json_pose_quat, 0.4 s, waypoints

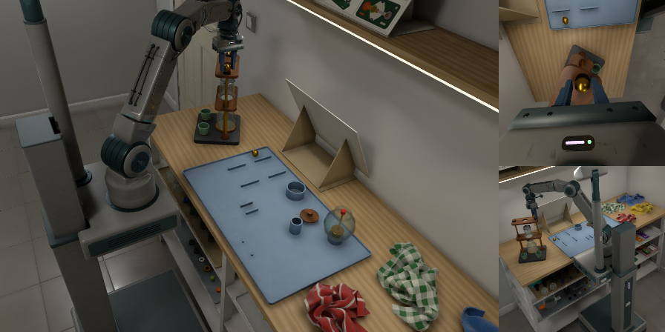R 552 293 354, 0 0 -100, -100 -1 0, 36. Base. Camera -140 -964 1024, 43 65 -63, 86 -51 7
{"arm": {"position": [0.552, 0.293, 0.354], "rotation": [0.001, 0.709, -0.705, 0.001], "gripper": 0.036}, "base": [0.000, 0.000, 0.000]}

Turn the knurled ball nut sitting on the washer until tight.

{"arm": {"position": [0.552, 0.294, 0.353], "rotation": [0.001, 0.941, -0.339, 0.001]}}
